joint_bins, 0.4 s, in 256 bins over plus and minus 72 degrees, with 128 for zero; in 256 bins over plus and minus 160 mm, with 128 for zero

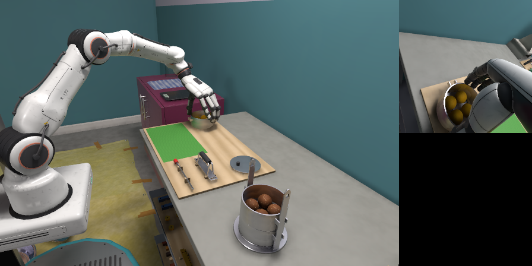R joints -38 40 68 -64 86 72, 690 325 63, 0 0 -100, 69 -73 0, 122, tips 21 -5 177, 30 138 178, 5 138 178, -18 139 173, -38 136 151. Torso joints 374. Base. Camera 348 -704 508, 27 85 -45, 95 -30 0

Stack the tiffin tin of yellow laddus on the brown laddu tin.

128 128 128 128 128 128 195 128 135 129 128 123 129 128 124 128 128 122 128 128 123 131 128 128 128 128
